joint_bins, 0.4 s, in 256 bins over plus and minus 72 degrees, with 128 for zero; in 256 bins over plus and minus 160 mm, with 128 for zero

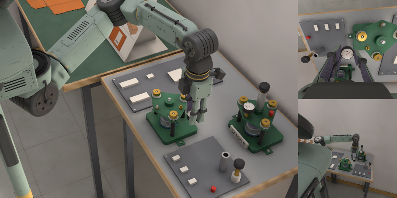R joints -22 111 77 103 -114 -97 102, 609 -259 133, 1 0 -100, 13 99 0, 34. Torso joints 590. Base. Camera 64 -927 1005, 37 62 -69, 86 -50 1

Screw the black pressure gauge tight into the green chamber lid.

106 131 113 146 117 125 119 60 127 128 128 128
